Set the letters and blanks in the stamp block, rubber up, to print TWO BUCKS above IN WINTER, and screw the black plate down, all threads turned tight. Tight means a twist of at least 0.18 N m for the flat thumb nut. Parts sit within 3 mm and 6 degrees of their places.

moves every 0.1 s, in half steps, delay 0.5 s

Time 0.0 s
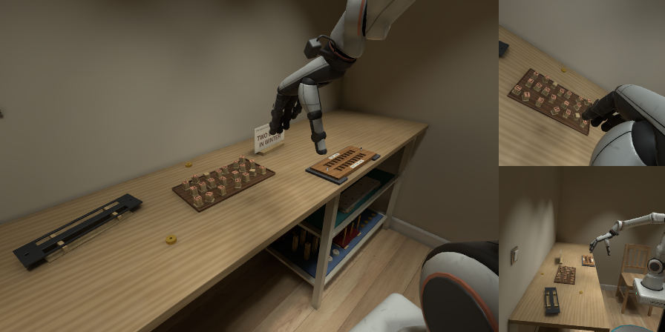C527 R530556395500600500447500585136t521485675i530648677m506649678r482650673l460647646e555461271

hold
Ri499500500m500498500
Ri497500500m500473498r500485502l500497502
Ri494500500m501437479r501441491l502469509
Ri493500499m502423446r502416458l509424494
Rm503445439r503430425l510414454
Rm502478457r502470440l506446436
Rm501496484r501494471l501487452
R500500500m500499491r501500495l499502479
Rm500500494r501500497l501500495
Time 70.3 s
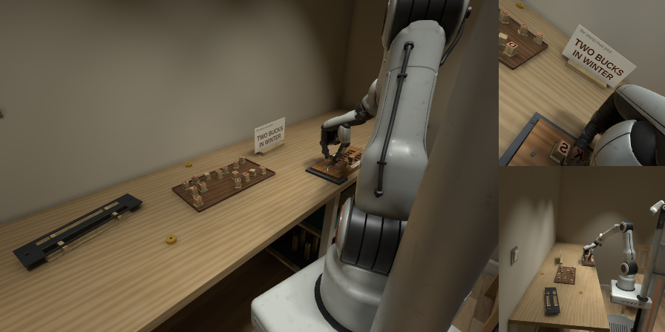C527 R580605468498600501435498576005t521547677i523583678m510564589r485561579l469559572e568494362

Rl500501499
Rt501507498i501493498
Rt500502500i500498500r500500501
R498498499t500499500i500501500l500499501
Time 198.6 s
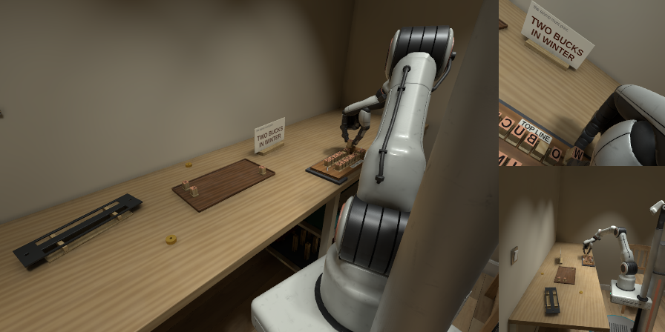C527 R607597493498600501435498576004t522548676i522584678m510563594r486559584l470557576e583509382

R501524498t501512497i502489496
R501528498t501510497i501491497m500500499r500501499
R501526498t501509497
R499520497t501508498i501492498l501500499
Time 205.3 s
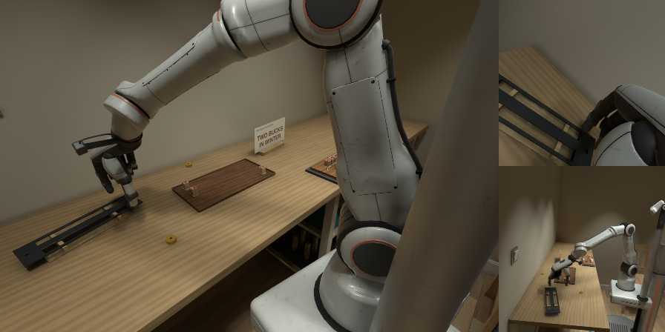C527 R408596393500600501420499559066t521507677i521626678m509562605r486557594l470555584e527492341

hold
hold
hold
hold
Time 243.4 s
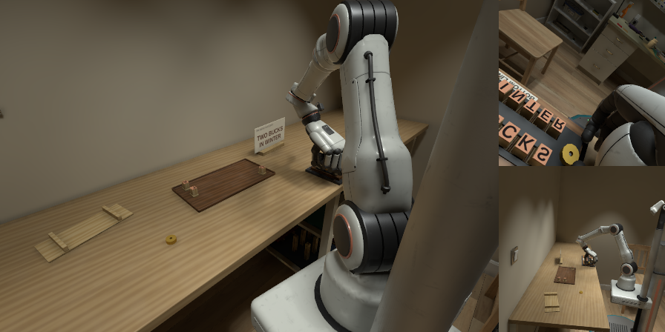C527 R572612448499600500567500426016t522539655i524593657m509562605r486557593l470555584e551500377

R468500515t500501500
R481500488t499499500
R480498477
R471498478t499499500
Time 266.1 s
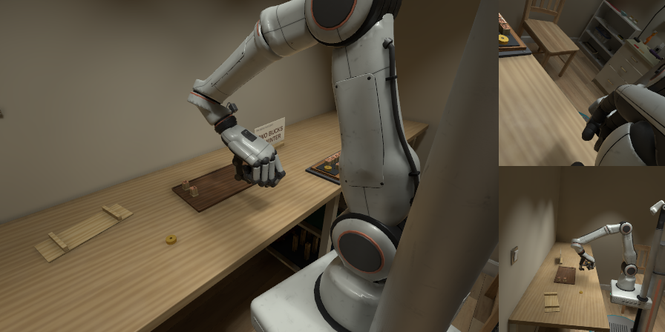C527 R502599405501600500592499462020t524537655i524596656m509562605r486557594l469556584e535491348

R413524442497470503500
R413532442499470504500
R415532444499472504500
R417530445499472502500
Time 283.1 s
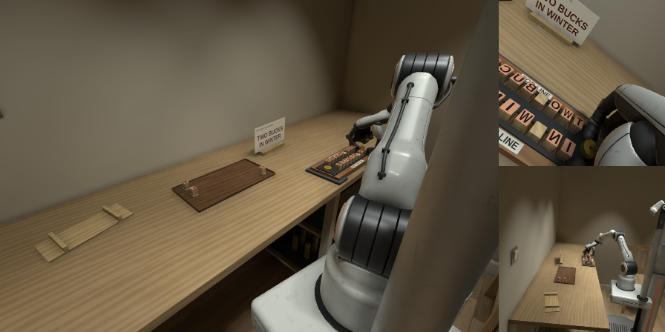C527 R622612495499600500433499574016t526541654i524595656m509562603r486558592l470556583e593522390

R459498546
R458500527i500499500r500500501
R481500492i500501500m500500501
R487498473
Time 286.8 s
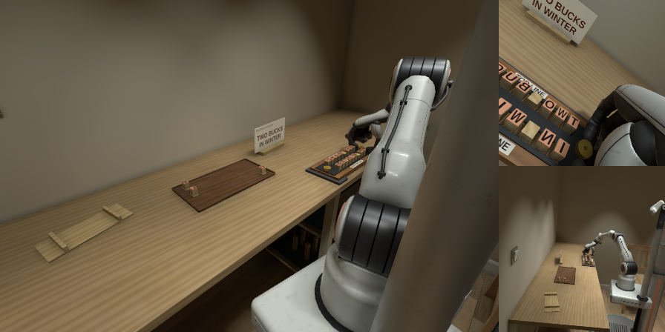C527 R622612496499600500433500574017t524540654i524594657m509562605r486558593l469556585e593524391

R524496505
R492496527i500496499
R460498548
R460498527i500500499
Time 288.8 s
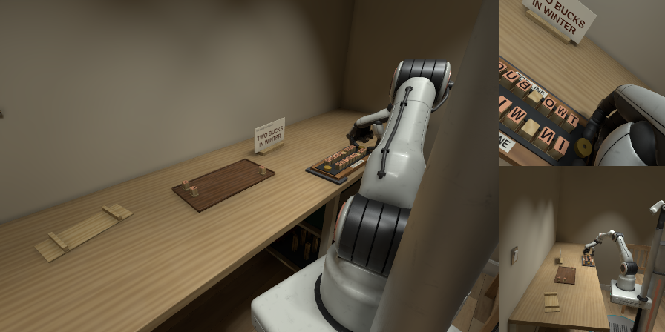C527 R625612498499600500433500574017t524540654i524595657m509562605r486558593l469556585e595527393

R481500492
R487498473i500501500
R482500471t502501500
R474498477
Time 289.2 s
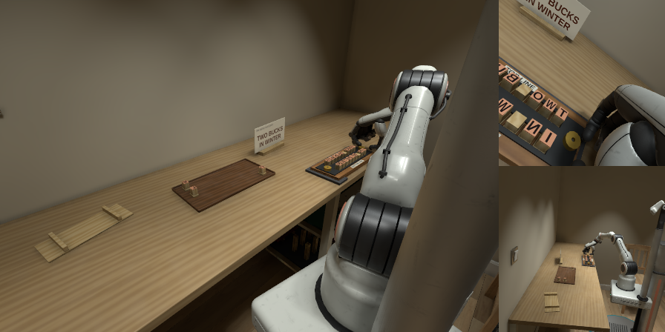C527 R624612503499600499433500574017t524540654i524593656m509562605r486558593l469556585e596532396

R474498483t503503500
R496498472
R525498462t502505499
R531498480
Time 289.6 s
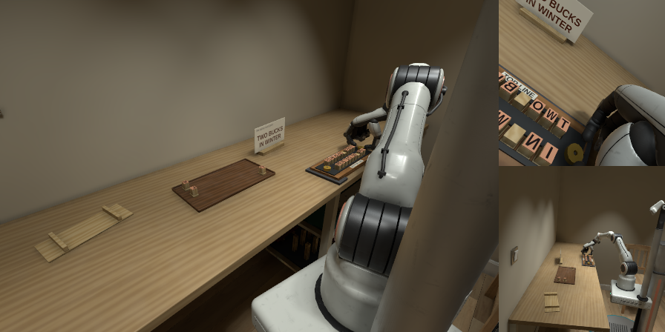C527 R621612501500600500433500574018t522538655i524593656m509562605r486558593l469556585e594528395

R520498508t499500500
R519498521t499499500i500498500
R526498517
R531498508i500497500
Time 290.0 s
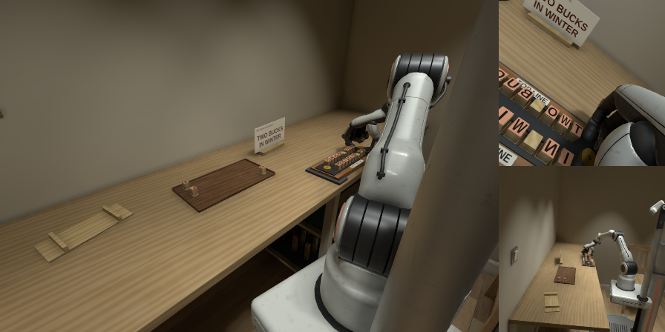C527 R619612496500600500433500574017t525540655i524594656m509562605r486558593l469556585e591522391

R524496505
R492496527i500496499
R460498546
R460500527i500499500
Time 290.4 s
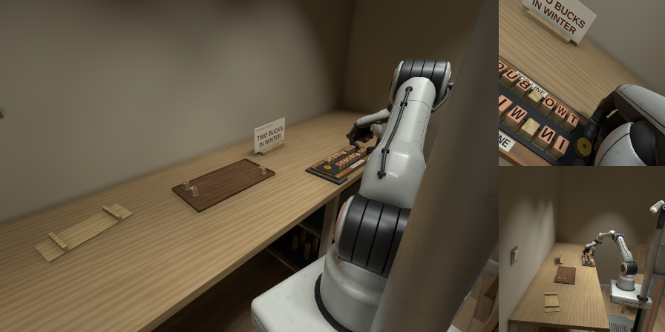C527 R624612497499600500433500574017t524540655i524595657m509562605r486558593l469556585e594525392

R482500490i500501500
R487498473
R480500471
R473500479t503501500
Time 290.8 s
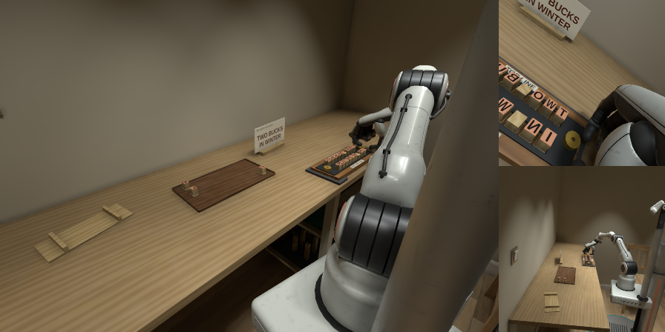C527 R624612503499600499433500574016t524540654i524592656m509562605r486558593l469556585e596532396

R474498483
R498498472t503504499
R525498462t502505499
R529498480t501502500
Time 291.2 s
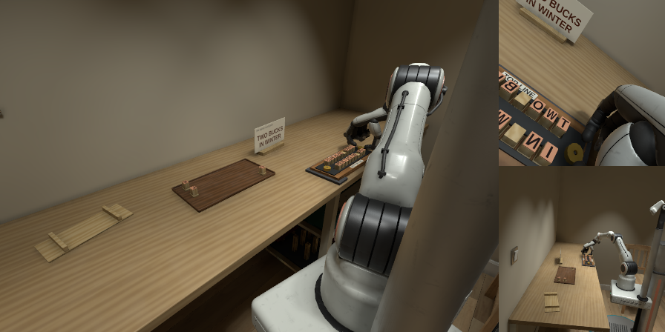C527 R621612500500600500433500574018t522538655i524593656m509562605r486558593l469556585e593526393

R518498510t499500500
R521500521t499499500
R528498517
R531496508
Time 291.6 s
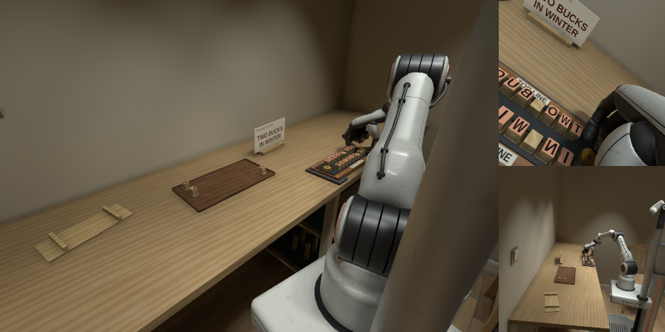C527 R620612496500600500433500574016t525540655i524593656m509562605r486558593l469556585e592522391

R524496505i500497499
R492496527
R459498546
R460500527
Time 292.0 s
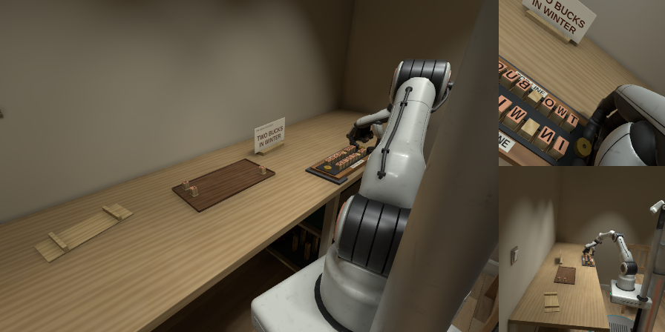C527 R624612497499600500433500574017t525540654i524595657m509562605r486558593l469556585e594525392

R482500490i500500501
R487498473
R481498473i500501500
R474500477t503502500
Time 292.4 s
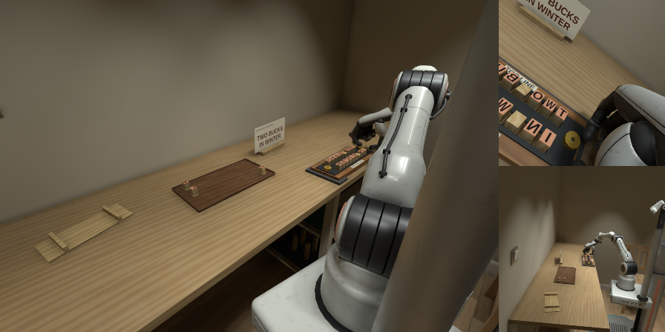C527 R625611502499600500433500574016t525540654i524593656m509562605r486558593l469556585e597531395

R473500485
R498500493t504504499
R524500497t503505499
R524500497t501505499
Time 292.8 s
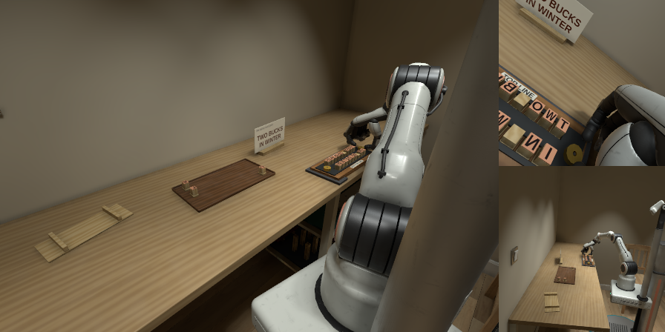C527 R621612501500600500433500574018t522538655i524593657m509562605r486558593l469556585e594528395

hold
Rt499500500i500500501
Rt498498500
R499498496
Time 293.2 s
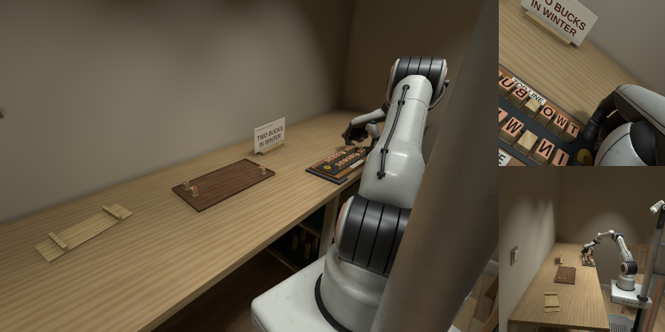C527 R620612498499600500433500574018t526539655i524594656m509562605r486558593l469556585e592523392

R498498479
R499500464
R502500480
R510500507i500498500
R519500521
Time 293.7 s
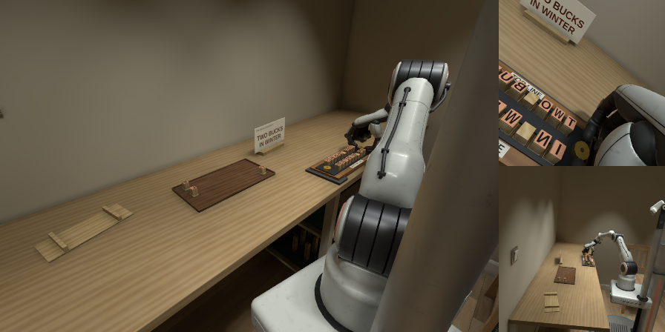C527 R622612498499600500433500574016t524540654i524594656m509562605r486558593l469556585e593525392

R526498517i499498500
R531498508
R524496505i500497499
R492496527
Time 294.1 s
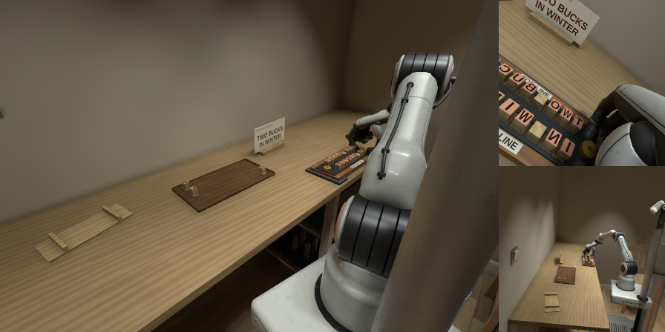C527 R622612495499600500433499574017t524540654i524595657m509562605r486558593l469556585e593521390

R458498548
R460498527i500501500
R484500491
R487498473
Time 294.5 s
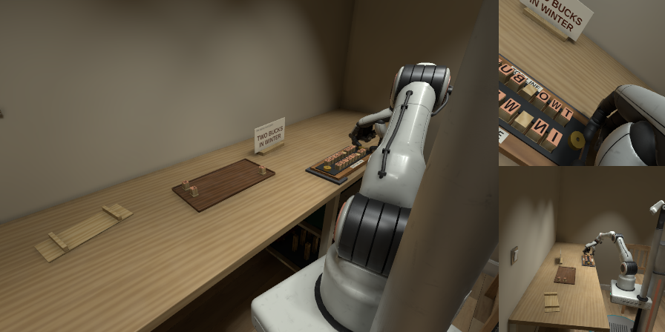C527 R627612498499600500433500574017t524540654i524595657m509562605r486558593l469556585e596528393

R480500471t503501500
R474500477
R474498483t505503500
R498498472t504505499
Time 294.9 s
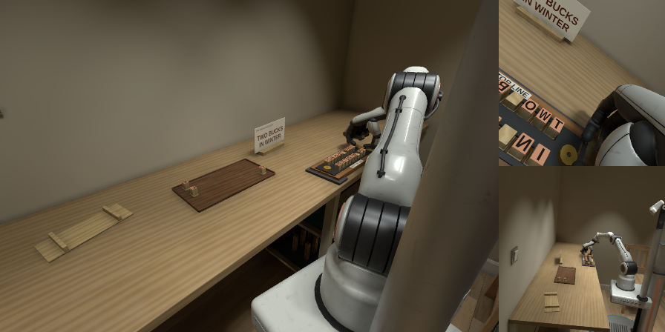C527 R622612504500600499433501574017t522539654i524593656m509562605r486558593l469556585e595532397

R525498462
R529498480t500502500
R518498510t499499500
R519498521t498499500
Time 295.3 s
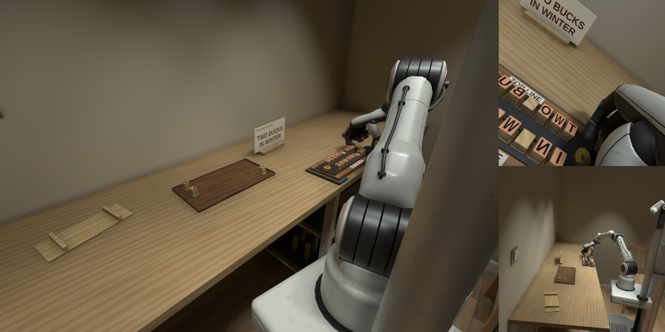C527 R619612499500600500433500574020t523536655i524593656m509562605r486558593l469556585e592524393

R526498517
R531496508i500498500
R524496505
R490496526
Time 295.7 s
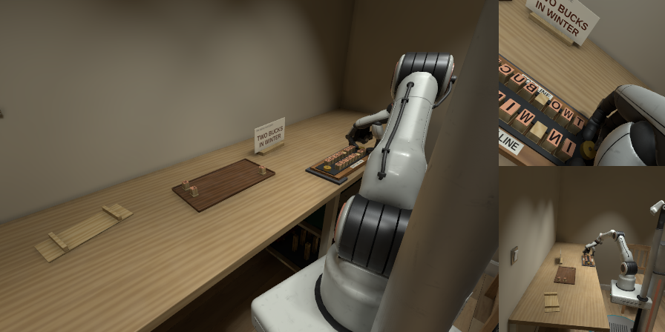C527 R622612495499600500433499574016t526541655i524595657m509562605r486558593l469556585e593521390

R458498548i500498499
R460498527
R484500491i500501500
R487498473i500501500
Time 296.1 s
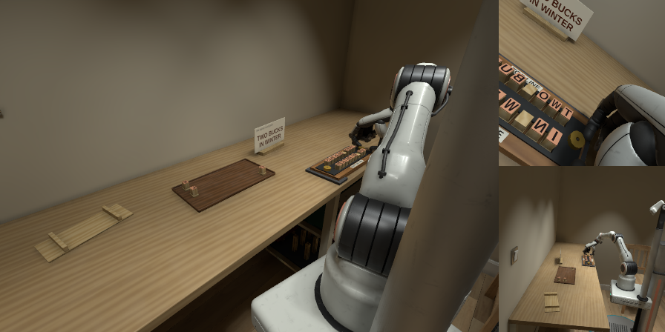C527 R628612498499600500433500574017t524540654i524594657m509562605r486558593l469556585e597529393

R480500471
R472500477t504501500
R474498483t504503500
R498498472t504504499
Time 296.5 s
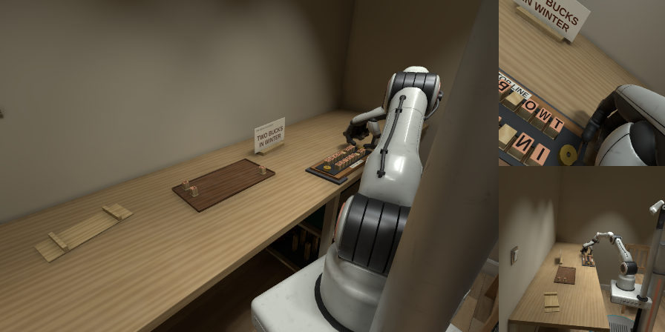C527 R622612504500600499433501574016t522540654i524593656m509562605r486558593l469556585e595532397

R525498462t502505499
R531498480t500502499
R518498510t499500500
R519500521
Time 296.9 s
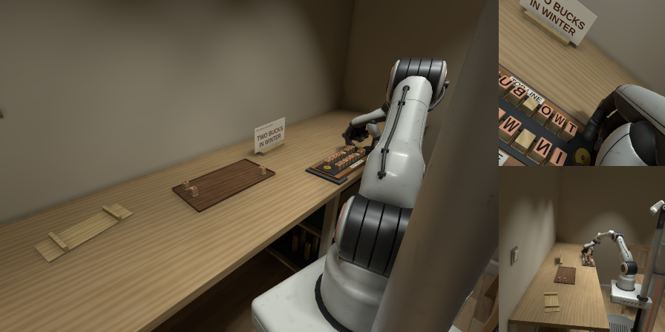C527 R618612498500600500433500574020t524536655i524594656m509562605r486558593l469556585e591523392

R524498516i500498500
R529496507t499499500
R524496505
R490496526
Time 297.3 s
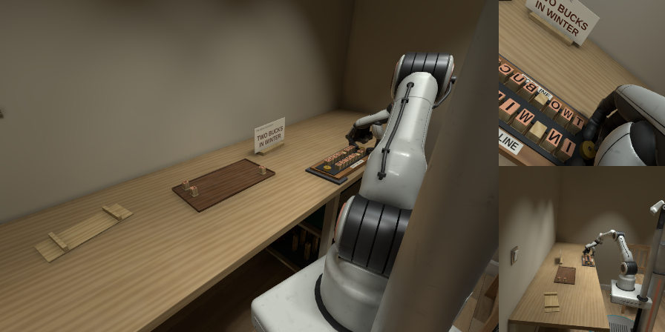C527 R622612496499600500433499574016t525541654i524595656m509562605r486558593l469556585e593523391

R458498548
R460498527
R481500492
R488498471
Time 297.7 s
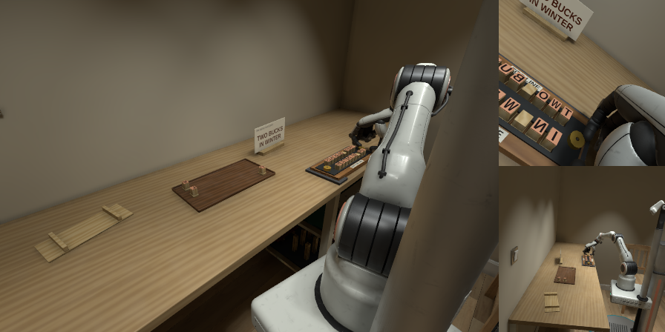C527 R627612498499600500433500574017t525540654i524595657m509562605r486558593l469556585e596528393

R480500469
R474500477t504502500
R474500483i500501500
R496500472t504505500
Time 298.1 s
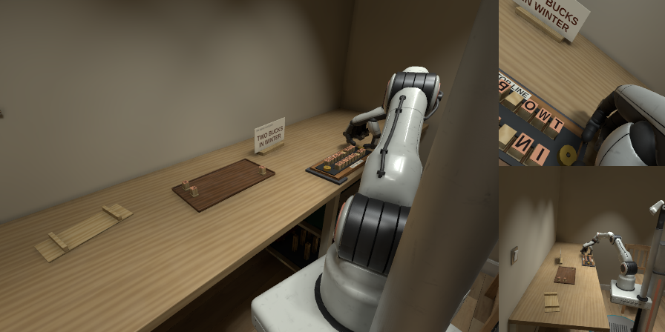C527 R622612503500600499433500574017t522539654i524593657m509562605r486558593l469556585e594530396

R525498462
R531498480
R518498510t499499500
R519498521
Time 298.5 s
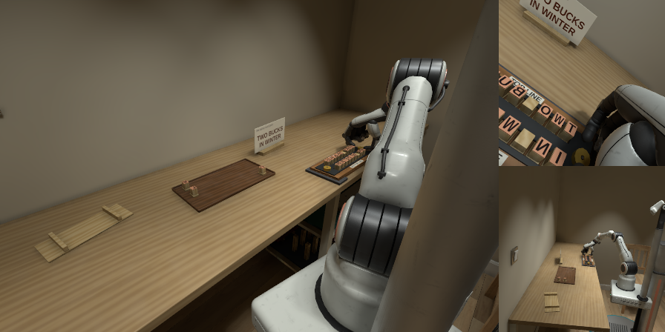C527 R618612498500600500433500574020t524536655i524593656m509562605r486558593l469556585e592523392

R524498516i499498500
R529498507
R524496505t499500500
R492496527i500497500
